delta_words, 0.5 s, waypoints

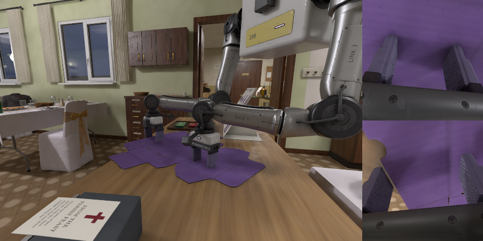R -133 235 810, 3 100 -4, 66 -5 -75, 87. L 80 247 563, 0 100 0, -65 0 76, 60. Base. Camera 262, 0 18 98, 100 0 0

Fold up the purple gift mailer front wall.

R right 8 up 10 near 9 tipnear 5 tipright 5 L right 1 down 7 near 1 tipaway 0 close 1 B500500500
